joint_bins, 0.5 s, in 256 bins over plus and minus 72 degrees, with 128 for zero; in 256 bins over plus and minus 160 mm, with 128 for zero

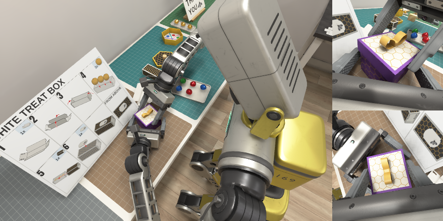R joints 83 46 -80 127 -103 61 23, 391 -27 69, 27 55 -79, 88 -47 -2, 77. L joints 25 35 -42 120 -101 41 -33, 391 -29 31, 23 -94 -26, -97 -24 0, 110. Torso joints 329. Base. Camera 163 343 721, 21 -52 -83, -93 -36 -2

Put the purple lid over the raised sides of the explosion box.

132 131 132 131 135 132 128 213 125 135 132 132 135 128 124 255 128 128 128 128
